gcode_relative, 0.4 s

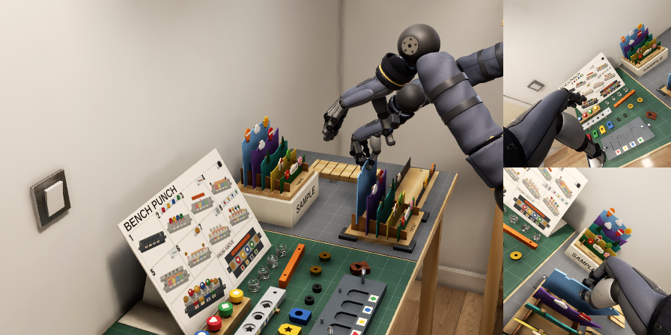R 505 85 186, 0 0 -100, 100 6 0, 0, tips 15 38 125, 21 51 126, 4 52 124, -13 50 122, -27 50 110. L 404 459 432, 0 0 -100, -100 0 0, 96, tips 15 12 123, 21 -106 124, 4 -106 125, -13 -107 122, -28 -104 102. Base. Camera 50 1599 929, 42 -80 -43, -89 -45 -4

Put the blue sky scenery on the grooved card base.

T1 G91 G1 X-0.5 Y-0.1 Z-10.8
T1 M100 (thumb) 0.9 10.3 -5.2
T1 M100 (index) -0.2 -4.9 -2.3
T1 M100 (middle) 0.0 -3.4 -1.6
T1 M100 (ring) 0.5 -0.8 -1.1
